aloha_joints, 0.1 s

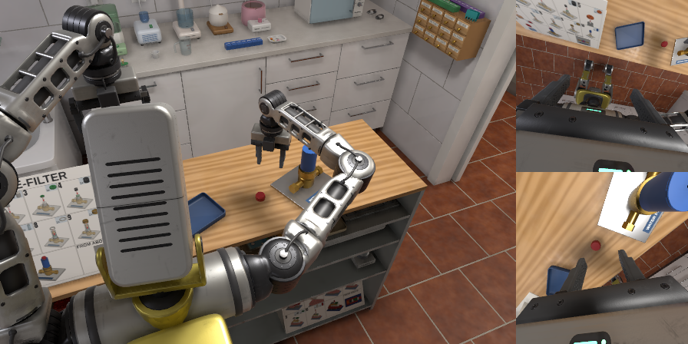R joints 103 61 -93 86 95 -99 58, 474 -375 152, 1 0 -100, -56 -83 0, 58. L joints 161 -1 -126 58 -16 110 -133, 341 13 464, 0 0 -100, 0 -100 0, 110. Torso joints 406. Base. Camera -332 -29 931, 68 -26 -68, -35 -94 1
[2.814, -0.010, -2.200, 1.012, -0.274, 1.912, -2.319, 1.00, 1.793, 1.073, -1.618, 1.493, 1.661, -1.721, 1.017, 0.53, 0.406, 0.000, 0.000, 0.000]

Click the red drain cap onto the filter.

[2.815, -0.009, -2.200, 1.013, -0.274, 1.911, -2.319, 1.00, 1.730, 1.067, -1.625, 1.551, 1.646, -1.650, 1.078, 0.53, 0.406, 0.000, 0.000, 0.000]
